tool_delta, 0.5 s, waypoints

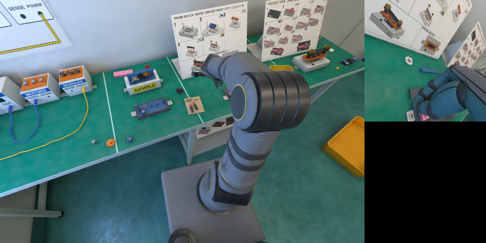R 167 512 525, 13 99 0, 50 -7 87, 0, tips 13 33 104, 18 42 105, 3 42 106. Base. Camera 602, 0 84 54, 100 0 0

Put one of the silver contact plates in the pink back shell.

R437552527504480573500t500508497i498495498m501497499
